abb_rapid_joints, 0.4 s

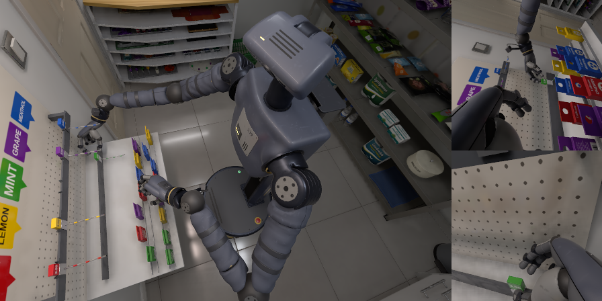R joints 42 27 -17 49 79 -55 -4, 700 -264 87, 2 70 -71, 100 -2 0, 30, tips 15 24 124, 24 70 125, 6 70 125, -10 40 66, -21 39 59. L joints 37 42 -58 131 19 -52 -2, 482 41 197, 66 -4 -75, -26 92 -28, 58, tips 15 -10 124, 24 -83 126, 7 -83 126, -10 -40 66, -22 -39 60. Torso joints 739. Base. Camera 346 311 948, -23 -42 -88, -94 31 9
T_ROB_R: MoveAbsJ [42.5,27.1,-17.5,49.4,78.7,-55.3,-4.1], vmax, fine, tool0;
T_ROB_R: g_MoveTo 30.4;
T_ROB_R: Set_thumb [14.9,24.1,124.2];
T_ROB_R: Set_index [24.2,69.6,125.5];
T_ROB_R: Set_middle [5.8,69.6,125.3];
T_ROB_R: Set_ring [-10.1,40.5,65.9];
T_ROB_R: Set_little [-21.1,39.4,59.4];
T_ROB_L: MoveAbsJ [37.0,42.1,-58.2,131.1,18.7,-52.3,-1.5], vmax, fine, tool0;
T_ROB_L: g_MoveTo 58.4;
T_ROB_L: Set_thumb [14.9,-9.9,124.0];
T_ROB_L: Set_index [24.0,-83.3,125.6];
T_ROB_L: Set_middle [6.6,-83.3,125.5];
T_ROB_L: Set_ring [-10.2,-40.4,66.2];
T_ROB_L: Set_little [-21.7,-38.7,59.8];
Set_torso [738.8];
Set_base [0.0,0.0,0.0];

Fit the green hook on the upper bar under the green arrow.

T_ROB_R: MoveAbsJ [42.5,27.0,-17.5,49.3,78.7,-55.3,-4.2], vmax, fine, tool0;
T_ROB_R: Set_thumb [15.0,23.4,124.3];
T_ROB_R: Set_index [24.2,69.6,125.4];
T_ROB_R: Set_middle [5.8,69.3,125.3];
T_ROB_R: Set_ring [-10.1,40.5,65.4];
T_ROB_R: Set_little [-20.8,39.4,59.5];
T_ROB_L: MoveAbsJ [33.1,33.4,-70.3,129.0,-0.6,-54.5,-9.7], vmax, fine, tool0;
T_ROB_L: Set_thumb [14.9,-10.0,124.0];
T_ROB_L: Set_index [24.0,-83.5,125.6];
T_ROB_L: Set_middle [6.6,-83.1,125.5];
T_ROB_L: Set_ring [-10.3,-40.5,65.6];
T_ROB_L: Set_little [-21.4,-38.6,59.9];
Set_base [-0.1,0.0,0.0];
